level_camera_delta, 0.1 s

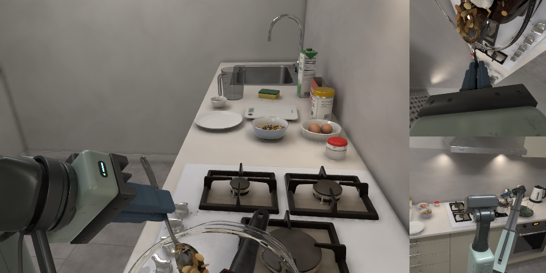R -66 239 319, 63 54 56, -69 71 9, 8. Camera 502, -2 42 91, 100 4 0

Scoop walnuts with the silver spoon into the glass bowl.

R502497497521517484492
